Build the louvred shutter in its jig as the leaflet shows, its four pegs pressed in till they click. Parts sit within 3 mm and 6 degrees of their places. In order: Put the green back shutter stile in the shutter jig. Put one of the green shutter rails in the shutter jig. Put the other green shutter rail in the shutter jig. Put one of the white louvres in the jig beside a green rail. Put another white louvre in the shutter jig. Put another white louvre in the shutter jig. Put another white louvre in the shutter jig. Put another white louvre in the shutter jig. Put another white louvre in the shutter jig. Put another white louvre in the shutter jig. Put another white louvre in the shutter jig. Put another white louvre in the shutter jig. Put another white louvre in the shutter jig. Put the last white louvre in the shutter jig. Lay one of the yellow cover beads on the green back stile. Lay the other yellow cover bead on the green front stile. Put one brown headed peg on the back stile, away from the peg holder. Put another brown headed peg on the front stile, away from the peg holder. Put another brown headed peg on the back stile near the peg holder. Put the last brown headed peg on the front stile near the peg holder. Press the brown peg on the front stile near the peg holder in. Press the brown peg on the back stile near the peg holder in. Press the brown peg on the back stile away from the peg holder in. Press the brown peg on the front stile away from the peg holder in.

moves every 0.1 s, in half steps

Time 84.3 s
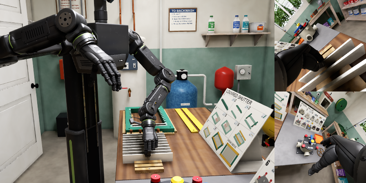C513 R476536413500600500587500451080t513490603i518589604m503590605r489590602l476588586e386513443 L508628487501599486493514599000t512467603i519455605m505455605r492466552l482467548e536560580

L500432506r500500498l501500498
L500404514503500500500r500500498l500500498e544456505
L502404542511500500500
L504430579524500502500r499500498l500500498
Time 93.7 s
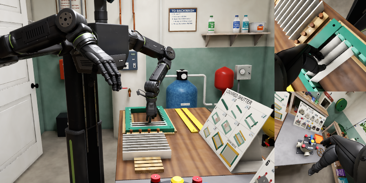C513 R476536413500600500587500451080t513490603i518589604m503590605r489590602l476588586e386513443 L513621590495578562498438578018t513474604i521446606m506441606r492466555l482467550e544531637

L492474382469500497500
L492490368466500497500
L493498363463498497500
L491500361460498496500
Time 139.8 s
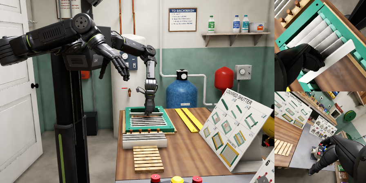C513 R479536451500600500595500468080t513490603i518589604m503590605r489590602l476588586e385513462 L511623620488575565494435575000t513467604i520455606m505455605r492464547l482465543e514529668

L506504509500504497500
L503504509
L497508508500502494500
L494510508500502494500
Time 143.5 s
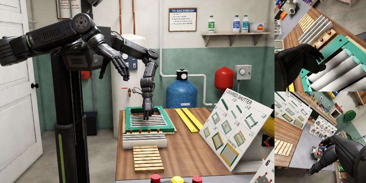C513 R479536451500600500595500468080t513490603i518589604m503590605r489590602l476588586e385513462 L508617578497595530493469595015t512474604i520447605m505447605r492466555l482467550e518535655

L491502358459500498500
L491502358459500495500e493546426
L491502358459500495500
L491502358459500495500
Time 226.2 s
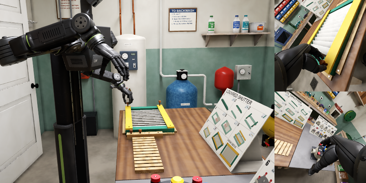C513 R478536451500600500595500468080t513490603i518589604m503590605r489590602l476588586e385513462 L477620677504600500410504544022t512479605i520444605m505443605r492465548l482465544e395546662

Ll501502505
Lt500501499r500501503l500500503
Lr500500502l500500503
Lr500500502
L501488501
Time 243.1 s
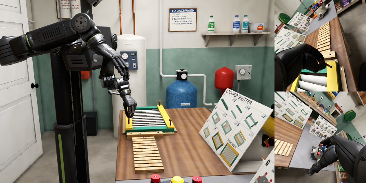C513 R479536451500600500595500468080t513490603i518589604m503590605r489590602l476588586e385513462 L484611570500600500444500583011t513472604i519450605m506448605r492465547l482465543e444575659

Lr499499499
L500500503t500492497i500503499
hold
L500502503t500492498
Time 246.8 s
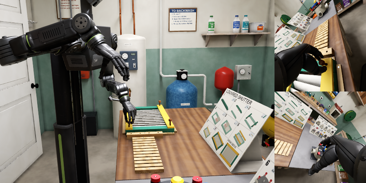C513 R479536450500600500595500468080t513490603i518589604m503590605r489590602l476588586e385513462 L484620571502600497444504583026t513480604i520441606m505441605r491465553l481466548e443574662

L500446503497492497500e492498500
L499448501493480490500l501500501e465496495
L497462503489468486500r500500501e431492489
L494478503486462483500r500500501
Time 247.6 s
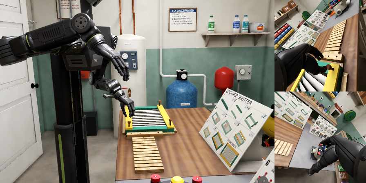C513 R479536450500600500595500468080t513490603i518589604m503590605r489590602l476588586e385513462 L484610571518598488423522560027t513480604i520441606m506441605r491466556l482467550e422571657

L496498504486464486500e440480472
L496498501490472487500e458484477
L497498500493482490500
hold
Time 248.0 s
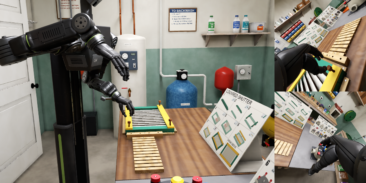C513 R479536451500600500595500468080t513490603i518589604m503590605r489590602l476588586e385513462 L483610571528595486416531544027t513480604i520441606m506441605r491466556l482467550e414568653

hold
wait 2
L500500503
hold
Lt506498501i500494500m500499500
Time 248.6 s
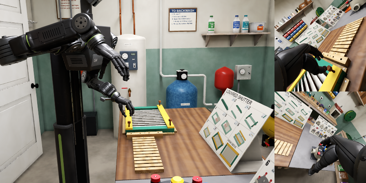C513 R479536451500600500595500468080t513490603i518589604m503590605r489590602l476588586e385513462 L483610571529595486415533542027t513480604i520441606m506441605r491466556l482467550e413567652

Lt528484496i501479499m500487502r500501507l501500502
Lt541467485i502454489m500462501r499489532l499498517
Lt537453471i502449479m499446491r495451544l492474536
Lt512448463i501462479m498449482r494415520l485439526
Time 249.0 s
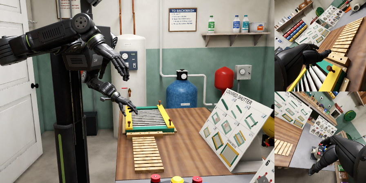C513 R479536451500600500595500468080t513490603i518589604m503590605r489590602l476588586e385513462 L483610571529595486415532542037t558444586i522392593m505396604r489442598l480457579e413567653

Lt493460470i500482485m498470483l486436507
Lt492480484i500494494l490457489
Lt493495497i498503503m499500499r500490493
Lt497507506i494524518m499521512r501510507l500499499
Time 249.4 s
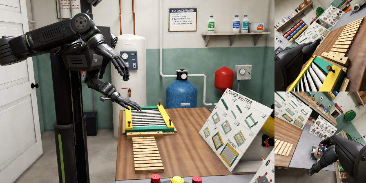C513 R479536451500600500595500468080t513490603i518589604m503590605r489590602l476588586e385513462 L483610571529595486415532542022t550415564i521383586m504378592r485383587l467402576e413567653

Lt493519511i491552524m500565509r503550513l503521510
Lt484530509i494565517m501581478r505578489l510555503
Lt474537500i499556504m502561460r505567461l513561479
Lt477530495m501525463r503534456l509543465
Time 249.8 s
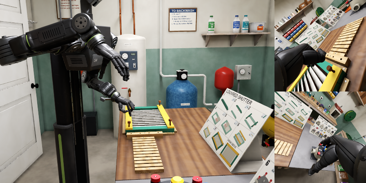C513 R479536451500600500595500468080t513490603i518589604m503590605r489590602l476588586e385513462 L483610571529595486415532542000t530448572i514452607m505461572r491464571l477463571e413567653

Li501512497l506514471
Li500504499m500501495
Lt496503497i499500500l501500496
L501512504t497502498i500502500l500500498e513506507
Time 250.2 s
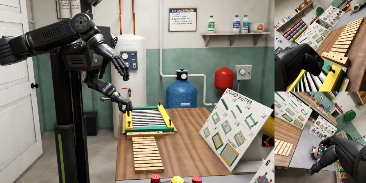C513 R479536451500600500595500468080t513490603i518589604m503590605r489590602l476588586e385513462 L483610571529595486415532542000t519461568i514458605m505463563r492466556l481468551e413567653

L504532507t499502499e528512515
L504542507t499501500e532514516
L504542507e524510508
L501530504e511506500
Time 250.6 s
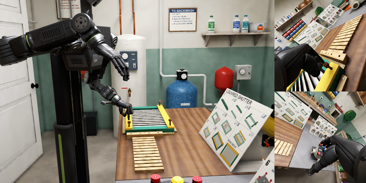C513 R479536451500600500595500468080t513490603i518589604m503590605r489590602l476588586e385513462 L484616572529595485415533542000t518463568i515460605m505463562r492466556l481468550e417569655

L499520501e503504497
L497514500e500502494
L497514500i500501500e500502494
L499518501e500502494
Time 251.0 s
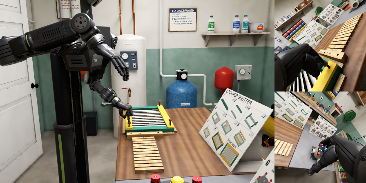C513 R478536450500600500595500468080t513490603i518589604m503590605r489590602l476588586e385513462 L484618571529594485415533542000t518463568i515459605m505463562r492466556l481468550e418569654

L499522501e500502494
L500524503e506504497
L500528503e514506500
L500528503e520508503
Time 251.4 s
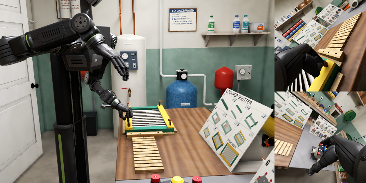C513 R478536451500600500595500468080t513490603i518589604m503590605r489590602l476588586e385513462 L483620571529594485415533542000t518463568i515460605m505463562r492466556l481468550e418570654

L501528504e524510505
L501524504e518508505
Li500501500e513506502
hold
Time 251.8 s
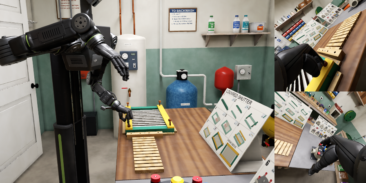C513 R478536451500600500595500468080t513490603i518589604m503590605r489590602l476588586e385513462 L483623571530594485415533542000t518463568i514459605m505463562r492466556l481468550e421571655

hold
Li500502499
hold
L503506503
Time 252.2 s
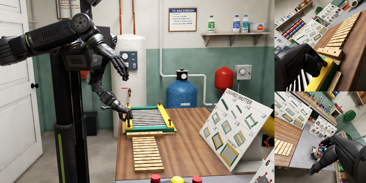C513 R478536451500600500595500468080t513490603i518589604m503590605r489590602l476588586e385513462 L483623571530594485416533542000t518463568i514459605m505463562r492466556l481468550e421571655

L503488503i500503499
L506462503i500504499
L513428502i500504499
L531412503i500499500
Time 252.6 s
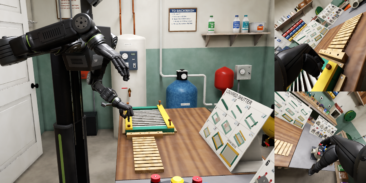C513 R479536451500600500595500468080t513490603i518589604m503590605r489590602l476588586e385513462 L485616571529595486415532542000t518463568i515462604m505463562r492466556l481468550e421570656

L564432505e545516504
L599462507e576528499
L623486509e596532496
L633494511i500499500e605530493
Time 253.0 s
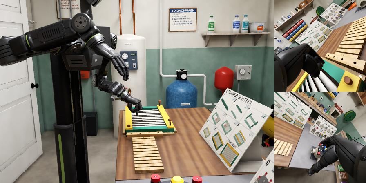C513 R479536451500600500595500468080t513490603i518589604m503590605r489590602l476588586e385513462 L500610572529595486415532542000t518463568i515462604m505463562r492466556l481468550e431574656

L636496511e608524493
L633498511e609518492
L633498511i500499500e608512491
L631498512500498500500e605506491
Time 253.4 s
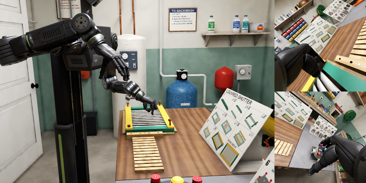C513 R479536450500600500595500468080t513490603i518589604m503590605r489590602l476588586e385513462 L522610573529595486415532542000t518463568i515462604m505463562r492466556l481468550e448577655

L627498511i499498501e601500489
L619496511e592494489
L597496509i500499501e575492491
L571496507i500499500
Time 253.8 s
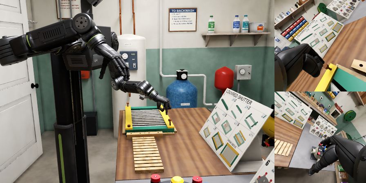C513 R479536450500600500595500468080t513490603i518589604m503590605r489590602l476588586e385513462 L539609574529595486415532542000t518463568i515461604m505463562r492466556l481468550e464577653

L539498506i500499500
hold
Li500501500
hold
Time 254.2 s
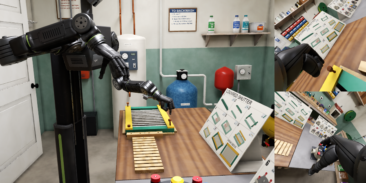C513 R479536450500600500595500468080t513490603i518589604m503590605r489590602l476588586e385513462 L544609575529595486415532542000t518463568i515460604m505463562r492466556l481468550e468576653

Li500501500
Li500499500
L497512503
L494530506
L494540508
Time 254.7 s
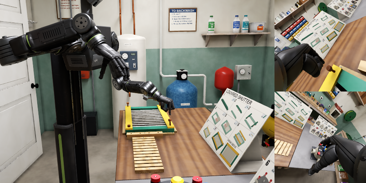C513 R479536450500600500595500468080t513490603i518589604m503590605r489590602l476588586e385513462 L544611575529595486415532542000t518463568i515462604m505463562r492466556l481468550e467576653

L496538507
L499528504
L500518500
L500514500
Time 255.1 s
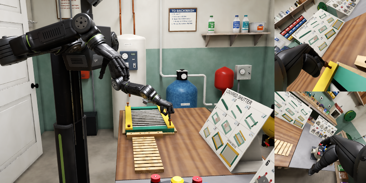C513 R479536450500600500595500468080t513490603i518589604m503590605r489590602l476588586e385513462 L543616575529595486415532542000t518463568i515462604m505463562r492466556l481468550e466577652

L500512497
L500516500
L499520501
L499524504
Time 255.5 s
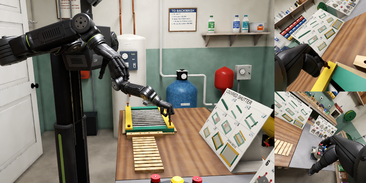C513 R479536450500600500595500468080t513490603i518589604m503590605r489590602l476588586e385513462 L543618575529595486415532542000t518463568i515461604m505463562r492466556l481468550e465577651

L500524503i499498501
L499526504
L499530504i499498501
L500534506
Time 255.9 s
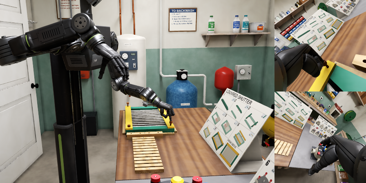C513 R478536450500600500595500468080t513490603i518589604m503590605r489590602l476588586e385513462 L543619574530594485415534541000t518463568i514455606m505463562r492466556l481468550e465578650

L501538507
L501526504
Li501506498
Li501507498
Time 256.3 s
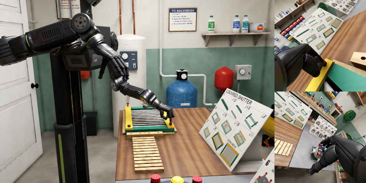C513 R478536451500600500595500468080t513490603i518589604m503590605r489590602l476588586e385513462 L543622575530594485415533541000t518463568i514455606m505463562r492466556l481468550e464578649

hold
Li501508498
L501512504
L500504506i501507497
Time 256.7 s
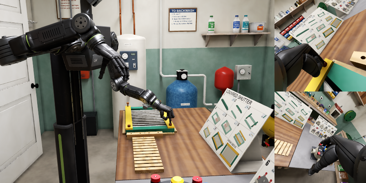C513 R479536451500600500595500468080t513490603i518589604m503590605r489590602l476588586e385513462 L543623575530594485415533541000t518463568i514457605m505463562r492466556l481468550e464578649

L500482506i501507497
L498456510i501507498
L500424525i500503499
L496414551i500498501e513476565
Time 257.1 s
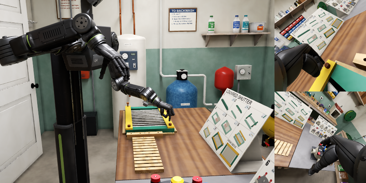C513 R479536450500600500595500468080t513490603i518589604m503590605r489590602l476588586e385513462 L544618576529595486415532541000t518463568i515463603m505463562r492466556l481468550e465577652

L491434589i499497501e503464595
L489464621e491452614
L489488641e477440623
L490498648e472430621
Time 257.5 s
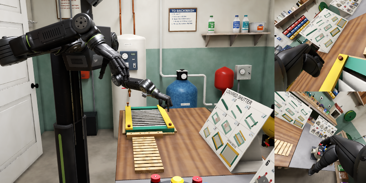C513 R479536451500600500595500468080t513490603i518589604m503590605r489590602l476588586e385513462 L542609592529595486415532541000t518463568i515460604m505463562r492466556l481468550e464571668

L489500650e471420614
L489500650e470414607
L489498650e469408597
L489498650e469408586
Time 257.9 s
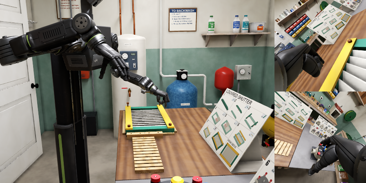C513 R479536451500600500595500468080t513490603i518589604m503590605r489590602l476588586e385513462 L541609617529595486415532542000t518463568i515460604m505463562r492466556l481468550e459557687

L490500648e469408574
L490500648e469412563
L490500648e469416552
L489500650e472422543
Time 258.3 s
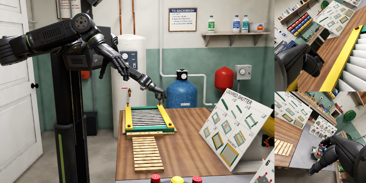C513 R479536451500600500595500468080t513490603i518589604m503590605r489590602l476588586e385513462 L539609641529595485415532542000t518463568i515460604m505463562r492466556l481468550e454542698

L489500650
L489502650
L489502647
L490500637
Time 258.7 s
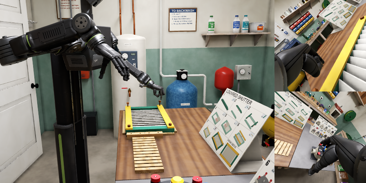C513 R479536451500600500595500468080t513490603i518589604m503590605r489590602l476588586e385513462 L538609662529595485415532542000t518463568i515460604m505463562r492466556l481468550e451531703

L491500614
L493500585
L496500551
L498500524
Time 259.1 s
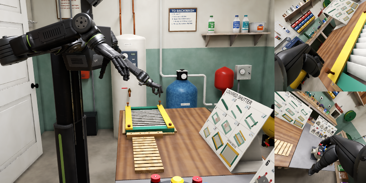C513 R479536451500600500595500468080t513490603i518589604m503590605r489590602l476588586e385513462 L537609680529595485415532542000t518463568i515460604m505463562r492466556l481468550e451526705

hold
hold
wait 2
L497500500499500499500
L499500499
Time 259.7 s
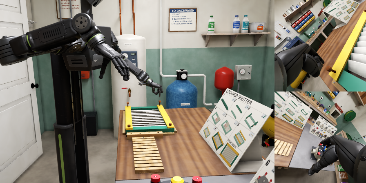C513 R479536451500600500595500468080t513490603i518589604m503590605r489590602l476588586e385513462 L537609681529595486415532541000t518463568i515460604m505463562r492466556l481468550e451526705

hold
L500500497
L499500499
hold
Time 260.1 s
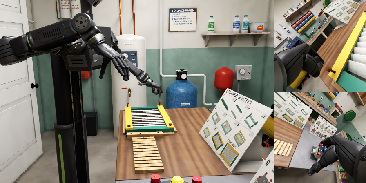C513 R479536451500600500595500468080t513490603i518589604m503590605r489590602l476588586e385513462 L537609681529594485415533541000t518463568i515460604m505463562r492466556l481468550e451526705

hold
L500518506
L501534510
L503542511
L503536506
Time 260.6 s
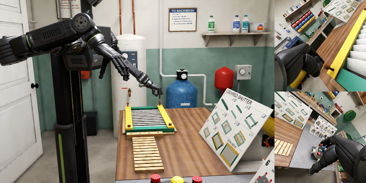C513 R479536451500600500595500468080t513490603i518589604m503590605r489590602l476588586e385513462 L537614682530594485415533541000t518463568i515460604m505463562r492466556l481468550e452530704

L500524500
L497514494
L496508493i500499500
L496508493i500499500
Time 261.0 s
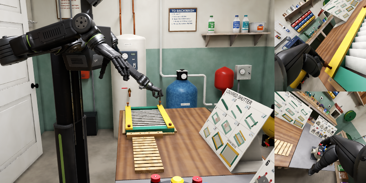C513 R479536451500600500595500468080t513490603i518589604m503590605r489590602l476588586e385513462 L537617682530594485415533541000t518463568i514459605m505463562r492466556l481468550e452532703

L497514494i500501500
L499518499i500503499
L499524501
L499526501i501505498
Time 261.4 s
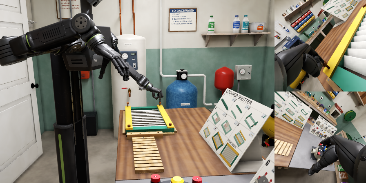C513 R479536451500600500595500468080t513490603i518589604m503590605r489590602l476588586e385513462 L537618681530594485415533541000t518463568i514457605m505463562r492466556l481468550e453534702

L499526501i501506498
L494528503i501506498
L496534504
L497540503i501507498
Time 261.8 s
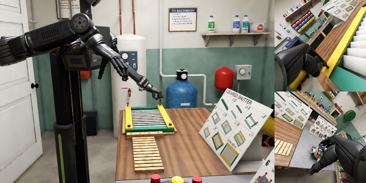C513 R478536450500600500595500468080t513490603i518589604m503590605r489590602l476588586e385513462 L537619680531594485416535541000t518463568i514456606m505463562r492466556l481468550e453536701

L499540504i502509497
L499540504
Li501508497
Li501509497
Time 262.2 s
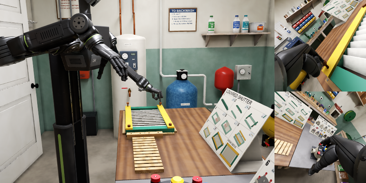C513 R477536450500600500595500468080t513490603i518589604m503590605r489590602l476588586e385513462 L537619680532593484416536541000t518463568i514455606m505463562r492466556l481468550e453537701

hold
Li502510497
L499532504
L500518503i502511496
